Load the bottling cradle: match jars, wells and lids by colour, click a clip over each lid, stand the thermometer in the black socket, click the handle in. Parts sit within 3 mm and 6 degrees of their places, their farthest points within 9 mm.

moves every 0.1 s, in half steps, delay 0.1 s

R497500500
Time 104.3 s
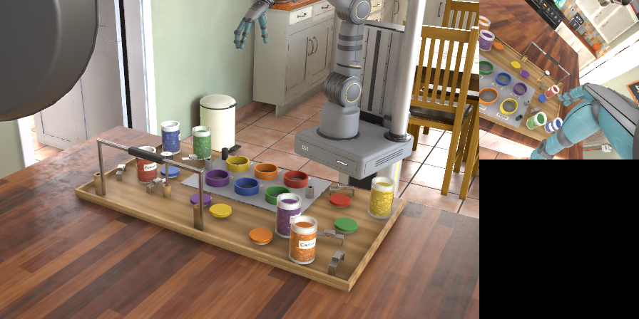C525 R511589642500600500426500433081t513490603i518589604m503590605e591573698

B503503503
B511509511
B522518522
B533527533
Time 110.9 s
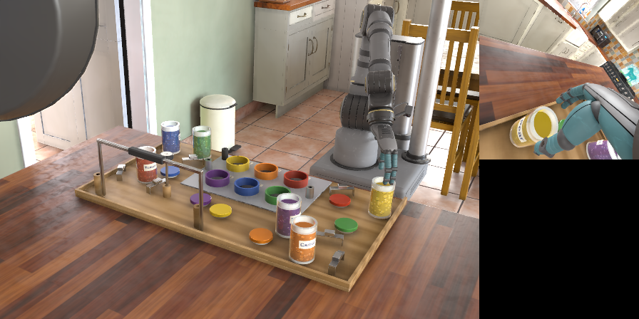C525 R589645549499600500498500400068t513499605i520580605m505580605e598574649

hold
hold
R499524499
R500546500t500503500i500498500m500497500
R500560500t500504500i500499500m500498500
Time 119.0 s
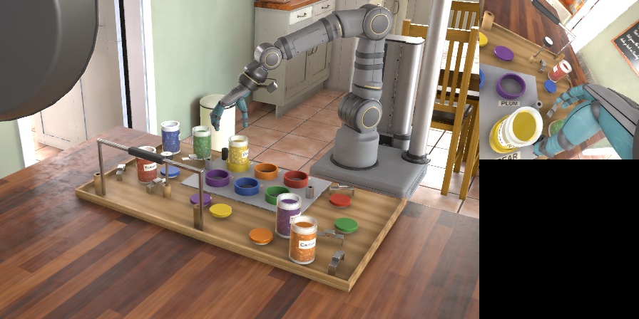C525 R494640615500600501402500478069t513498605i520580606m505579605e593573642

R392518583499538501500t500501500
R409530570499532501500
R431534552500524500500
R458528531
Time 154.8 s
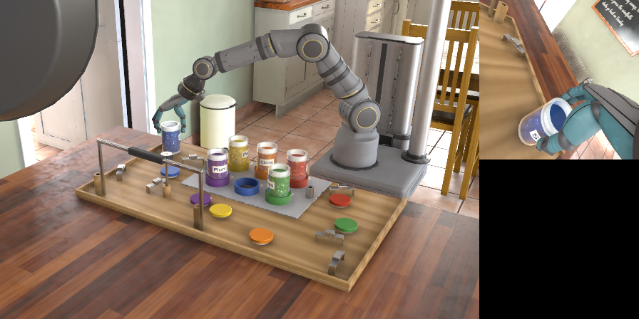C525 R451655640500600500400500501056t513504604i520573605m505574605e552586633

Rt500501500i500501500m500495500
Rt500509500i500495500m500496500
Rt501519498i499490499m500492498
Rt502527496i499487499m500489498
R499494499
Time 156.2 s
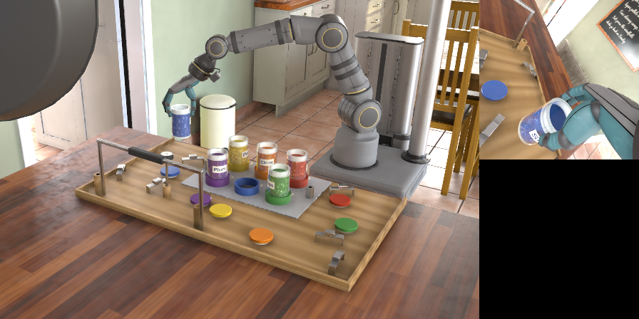C525 R461636627500600500401500490049t513509605i520570605m505570605e565579632

R589452399499480499500
R590456397499480499500
R592462396499480499500
R591468395500480500500
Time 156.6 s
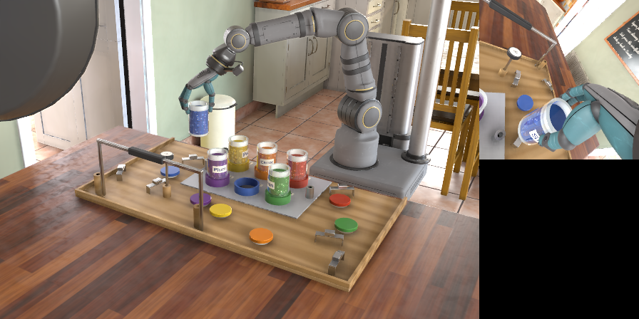C525 R475628611500600500402500479049t513509605i520570605m505570605e577574634

R592476393500480500500
R592488393501480499500
R591502395501480499500
R588528400500480500500
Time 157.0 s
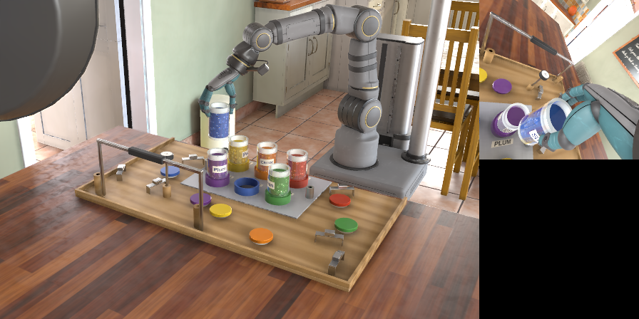C525 R490624594500600500405500468049t513509605i520570605m505570605e586573637

R580554407499480499500
R565584426499480499500
R546600447499482499500
R527598467500484500500
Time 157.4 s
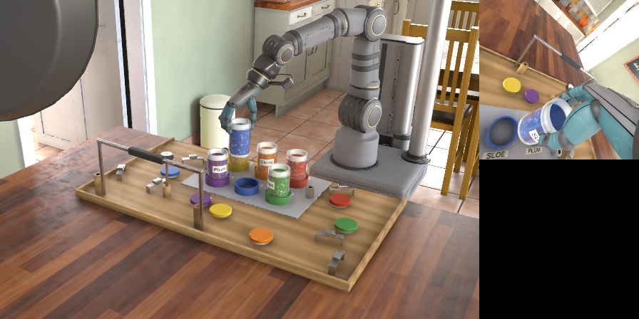C525 R503631579500600500409500458049t513509605i520570605m505570605e589573638

R515582484
R507552493500494500500
R503526497
hold
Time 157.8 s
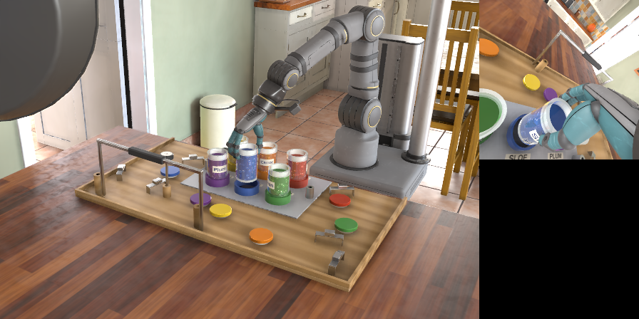C525 R507645575500600501412500452049t513509605i520570605m505570605e587573636

hold
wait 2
R499500501
R499502501
R499506501
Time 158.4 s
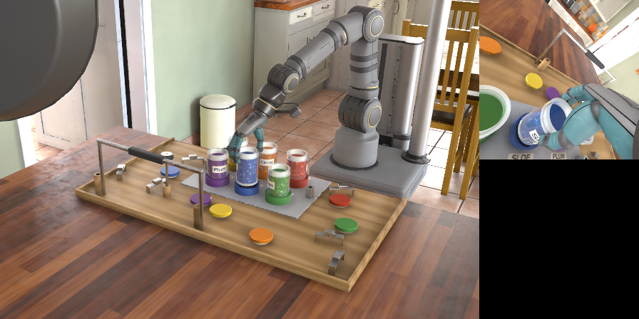C525 R507647575500600500413500451049t513509605i520570605m505570605e587573636

R499512501
R499520501
R500528500
R500528500
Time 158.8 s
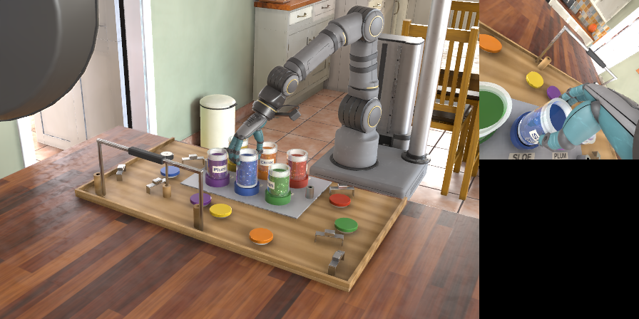C525 R507649575500600500413500451049t513509605i520570605m505570605e586573635

R500524500
R500516500
hold
hold
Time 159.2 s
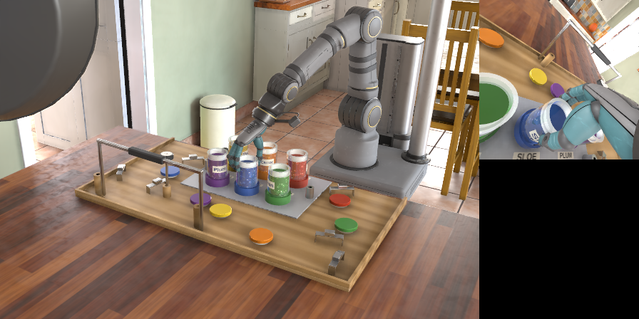C525 R507653575500600500413500451049t513509605i520570605m505570605e585573634

hold
Rt501520497i499490499m500490498
Rt500507500i500497500m500497500
Rt500499500i500501500m500501500
Rt500499500i500501500m500501500
Rt500499500i500502500m500502500
R500496500t500498500i500502500m500502500
R500476500t500494500i500505500m500505500
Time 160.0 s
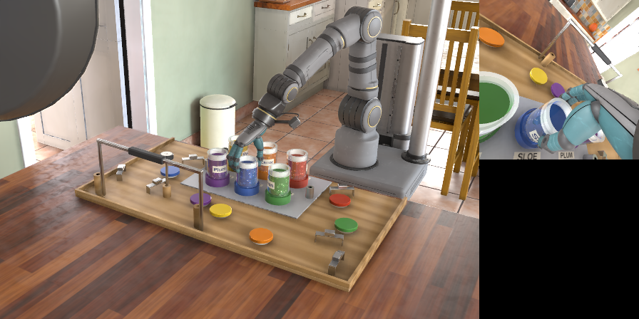C525 R507653575500600500413500451054t513506605i520572605m505572605e585573634

R497452497500498500500t500492500i500508500m500508500
R485426478500496500500t500494500i500505500m500506500
R474418454500492500500t500498500i499501500m500502500
R455444422500488500500t500501500
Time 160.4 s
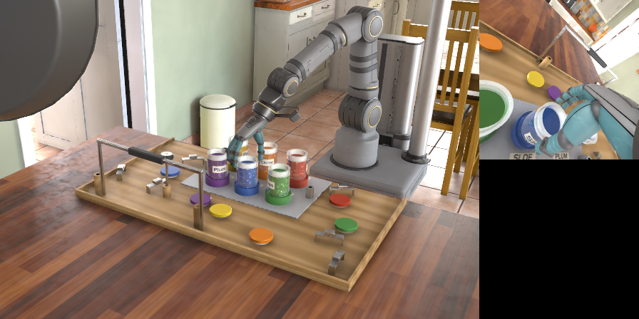C525 R507648575500600500413500451068t513499605i521579605m505579605e586573635

R442484396500486500500
R434524384500484500500
R434552384500484500500
R445580402500486500500
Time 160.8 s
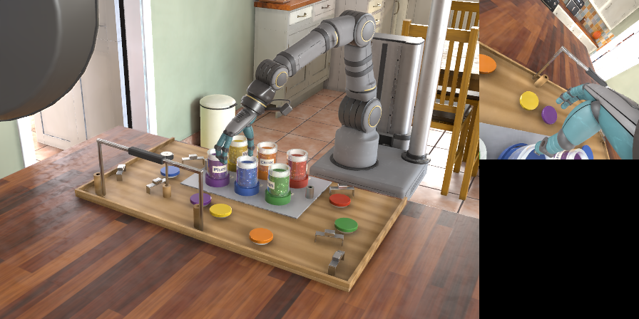C525 R499642561500600501417500445067t513500605i520579605m505579605e577576626

R456602423499486501500e423550440
R472604452499488501500e441542459
R483590475
R493558490
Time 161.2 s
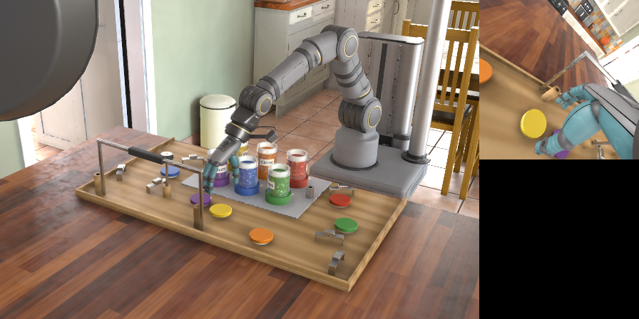C525 R491656547500600501421501438066t513500605i520579605m505579605e565583615

R497530497497498500500
hold
hold
R500500500500500500500
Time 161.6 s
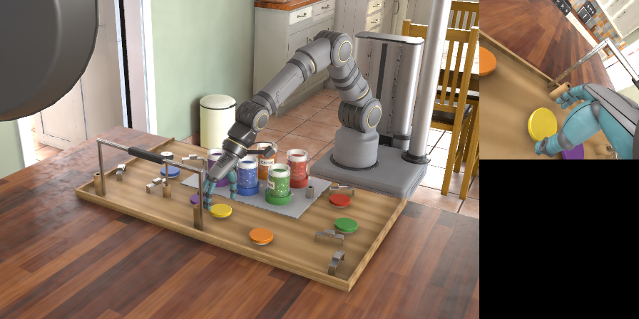C525 R491663545500600500422500437066t513500605i520579605m505579605e562585613

hold
hold
hold
R500514500
R500526500t500502500i500497500m500497500
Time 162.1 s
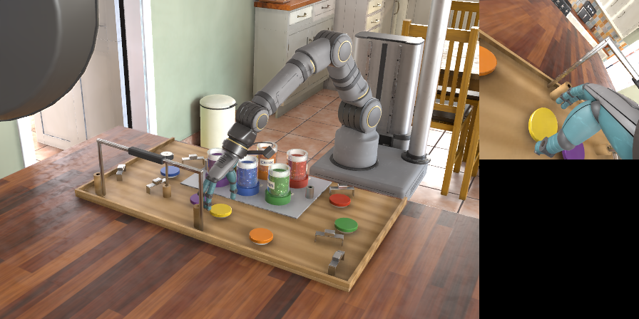C525 R491663545500600500422500437066t513500605i520579605m505579605e562585613

R500534500i500498500m500499500
R499532501t500509501i500495501m500496500
R499522501t500501500i500499500m500499500
Rt500506500i500496500m500496500
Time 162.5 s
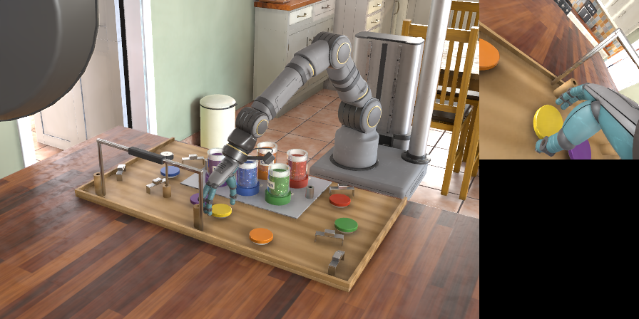C525 R491667545500600500422500437061t513503605i520576605m505577605e561587612

R500504500t500498500i500501500m500500499
Rt500502500i500498500m500497500
Rt500500499
Rt500502499i500496499m500495500
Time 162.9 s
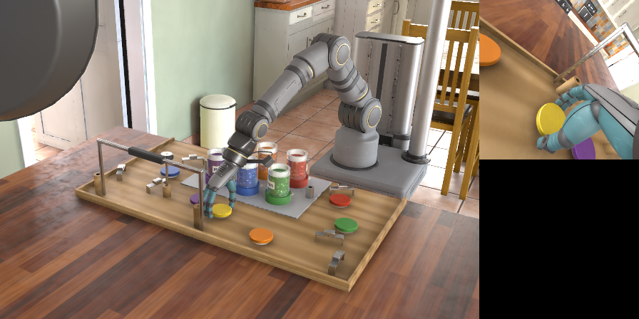C525 R491669545500600500422500437055t513506605i520573605m505574605e561587612

Rt500503500i500496500m500495500
Rt500505500i500495500m500495500
Rt500501500i500494500m500495500
Rt500504500i500498500m500499500
Rt501512499i500496500m500496499
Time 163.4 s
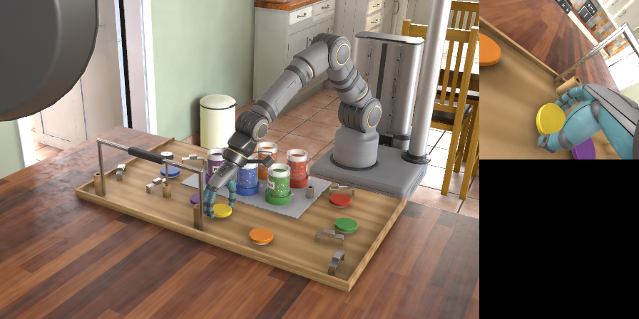C525 R491669545500600500422500437049t513507604i520569605m505569605e561587612

Rt501519498i500494500m500494499
Rt501519498i499492499m500492498
R499496501t501519498i499490499m500490498
R499476501i499489499
R500448506500502500500t501519497
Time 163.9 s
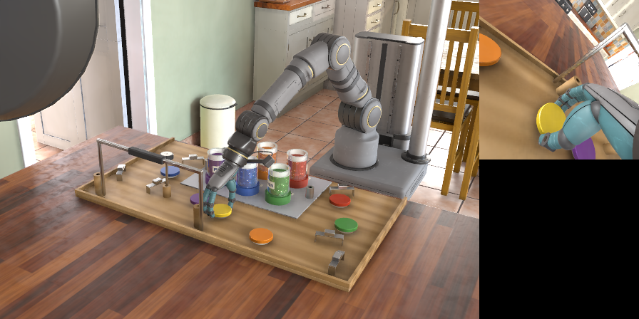C525 R491669545500600500422500437047t513509604i520569605m505568605e561587612

R504412519500504500500i499490499
R507388537500506500500
R512382566500508500500
R513392591500510500500
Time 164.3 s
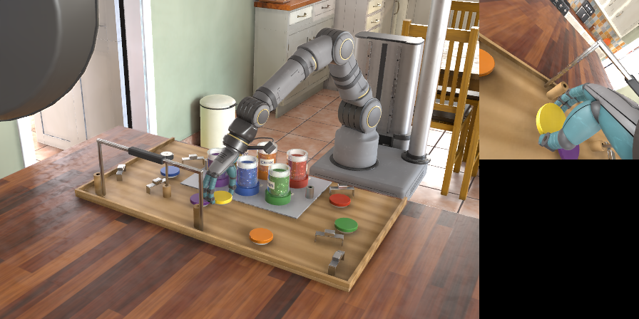C525 R491658548500600500421500438046t513509605i520568605m505568605e564583616

R518414614501510499500
R522434630501510499500
R523456640501510499500
R524472647500510500500
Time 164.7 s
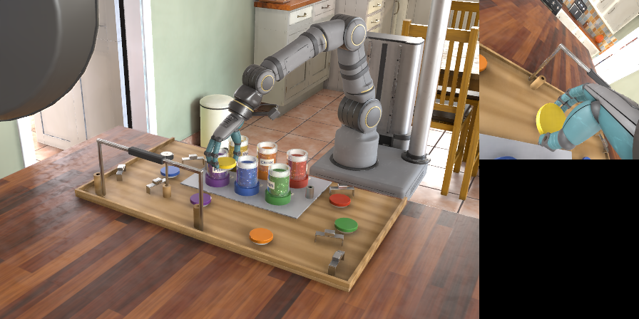C525 R494643564500600500418500442046t513509605i520568605m505568605e574576627

R524484650500510500500
R524492650501508499500
R525502648501508499500
R524512641501508499500
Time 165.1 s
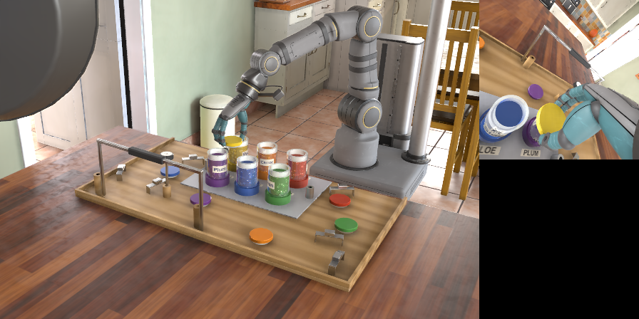C525 R497639584499600500416499446046t513509605i520568605m505568605e587573637

R519524615501508499500
R514532583501506499500
R507528546
hold
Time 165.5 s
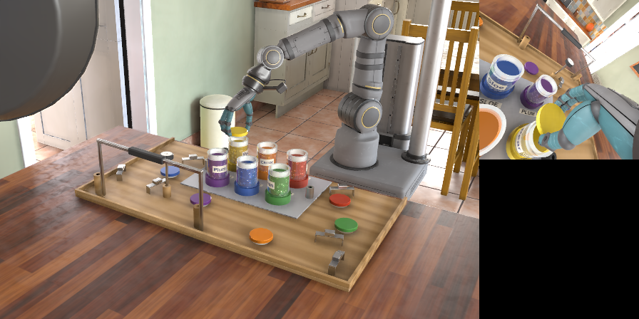C525 R501642607500600500413500450046t513509605i520568605m505568605e595573642

R500508506
R499502501
hold
hold
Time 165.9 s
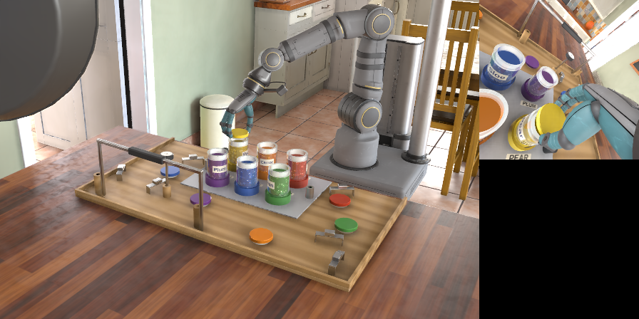C525 R501644610500600500413500451046t513509605i520568605m505568605e595573643

R499502499
hold
R499508499
R497512500
R497518500
R499518499
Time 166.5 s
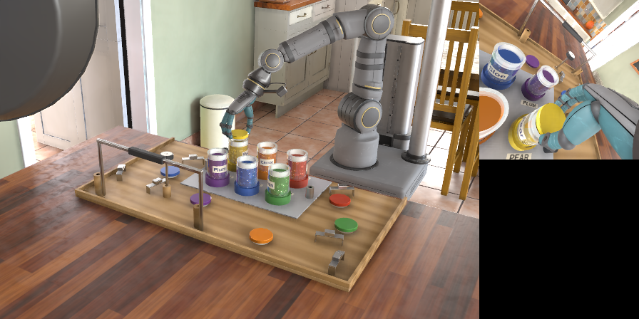C525 R501645610500600501413500451046t513509605i520568605m505568605e595573642

R499514499
hold
hold
hold
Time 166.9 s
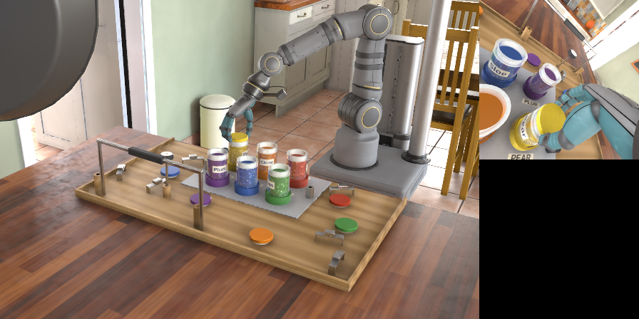C525 R501647610500600500413500451047t513509604i520568605m505568605e594573642

R500502500t501510499i499495499m500495499
Rt500501500i500499500m500499500
R500500500t500499500i500501500m500501500
Rt500499500i500502500m500502500
R499500499t500499500i500502500m500502500
R499498499t500498500i500503500m500503500
R496480498t500492500i500508500m500508500
R486460497t500493500m500508500
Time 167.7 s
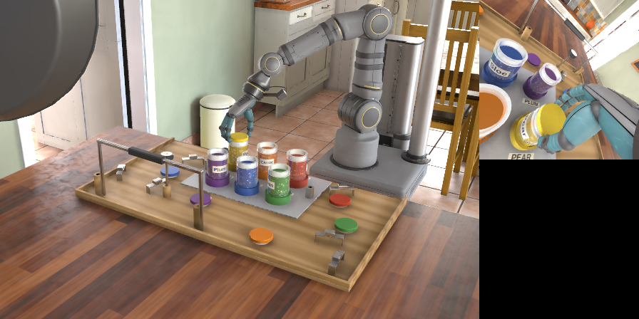C525 R501647610500600501413500451054t513505604i520572605m505572605e594573642

R458452490t500496500
R424458483
R395482475
R378508471
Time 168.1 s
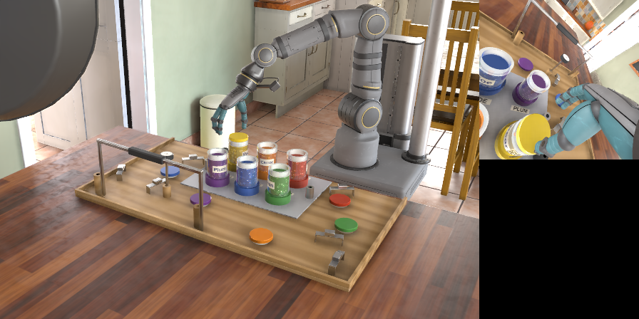C525 R496641609500600501413500451066t513500604i520578605m505578605e591573641

R372530471
R372542471
R375552471
R379562473
